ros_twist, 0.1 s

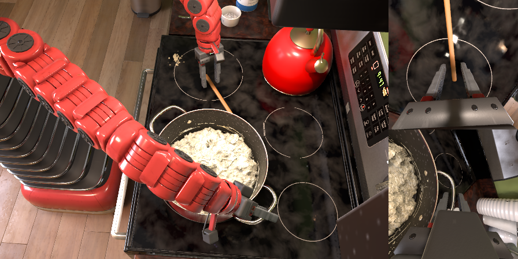R 835 -447 1037, 70 3 -71, 60 -56 57, 25. L 689 16 928, 9 -17 -98, -87 -50 0, 37. Camera 677 -659 1784, -3 49 -87, 100 7 0

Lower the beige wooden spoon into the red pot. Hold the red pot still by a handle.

right_twist: {linear: {x: -0.001, y: -0.001, z: 0.000}, angular: {x: 0.00, y: 0.00, z: 0.00}}
right_gripper: {position: 0.025}
left_twist: {linear: {x: 0.000, y: -0.001, z: 0.000}, angular: {x: 0.01, y: -0.01, z: 0.04}}
left_gripper: {position: 0.037}
